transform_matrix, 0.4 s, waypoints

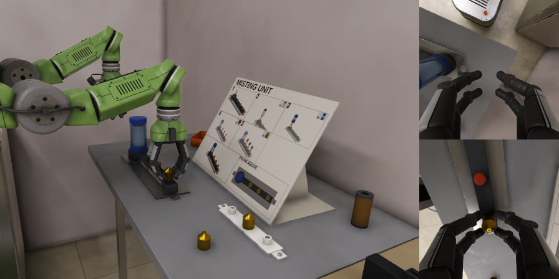R 520 -102 54, 0 -1 -100, 99 -15 0, 18, tips 18 -17 147, 18 17 147, -18 17 147, -18 -17 147. L 472 302 130, 0 0 -100, -36 93 0, 25, tips 19 20 146, 18 -21 147, -18 -20 147, -18 20 146. Base. Camera 203 -899 418, 46 84 -30, 88 -47 4
right matrix: 0.149 0.989 -0.004 0.520 0.989 -0.149 -0.005 -0.102 -0.006 -0.003 -1.000 0.054; gripper: 0.018; thumb: 0.018 -0.017 0.147; index: 0.018 0.017 0.147; middle: -0.018 0.017 0.147; ring: -0.018 -0.017 0.147
left matrix: -0.932 -0.362 0.002 0.472 -0.362 0.932 -0.001 0.302 -0.001 -0.002 -1.000 0.130; gripper: 0.025; thumb: 0.019 0.020 0.146; index: 0.018 -0.021 0.147; middle: -0.018 -0.020 0.147; ring: -0.018 0.020 0.146
base: 0.000 0.000 0.000

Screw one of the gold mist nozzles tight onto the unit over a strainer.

right matrix: -0.706 0.708 0.001 0.520 0.708 0.706 -0.006 -0.102 -0.005 -0.004 -1.000 0.054; thumb: 0.019 -0.018 0.146; index: 0.018 0.017 0.146
left index: 0.018 -0.020 0.147; ring: -0.018 0.019 0.147
